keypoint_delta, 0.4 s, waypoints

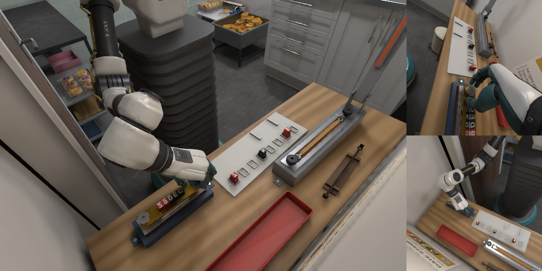R -60 474 292, -1 100 0, 96 1 28, 32, tips 15 23 124, 24 70 126, 6 70 125, -10 40 66, -22 39 60. Base. Camera 551, -6 73 68, 100 8 0

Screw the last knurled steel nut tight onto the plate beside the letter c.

R500501500512500490492499513t500500500i500501500m500500500r500500500l500500500 B500500500
